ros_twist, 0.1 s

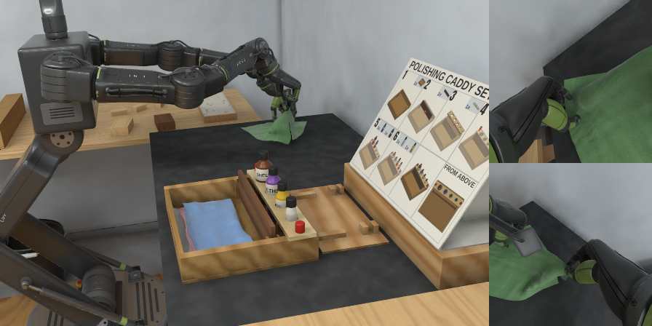R 691 -51 119, -1 6 -100, 100 1 -1, 0, tips 16 47 123, 16 61 125, 6 45 63, -10 43 56, -22 42 51. L 730 117 17, -6 -5 -100, -100 -3 7, 23, tips 15 -21 124, 14 -74 125, 7 -44 74, -10 -40 66, -21 -39 60. Base. Camera 222 -1564 591, 19 90 -39, 97 -23 -5

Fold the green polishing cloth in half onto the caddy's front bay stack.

right_twist: {linear: {x: 0.000, y: -0.004, z: -0.001}, angular: {x: 0.00, y: 0.00, z: 0.00}}
right_gripper: {position: 0.000}
right_thumb: {thumb_x: 0.000, thumb_y: 0.000, thumb_z: 0.000}
right_index: {index_x: 0.000, index_y: 0.000, index_z: 0.000}
right_middle: {middle_x: 0.000, middle_y: 0.000, middle_z: 0.000}
right_ring: {ring_x: 0.000, ring_y: 0.000, ring_z: 0.000}
right_little: {little_x: 0.000, little_y: 0.000, little_z: 0.000}
left_twist: {linear: {x: 0.003, y: -0.001, z: 0.021}, angular: {x: 0.01, y: -0.06, z: 0.00}}
left_gripper: {position: 0.025}
left_thumb: {thumb_x: 0.000, thumb_y: 0.000, thumb_z: 0.000}
left_index: {index_x: 0.000, index_y: 0.000, index_z: 0.000}
left_middle: {middle_x: 0.000, middle_y: 0.000, middle_z: 0.000}
left_ring: {ring_x: 0.000, ring_y: 0.000, ring_z: 0.000}
left_little: {little_x: 0.000, little_y: 0.000, little_z: 0.000}
cmd_vel: {linear: {x: 0.000, y: 0.000}, angular: {z: 0.00}}
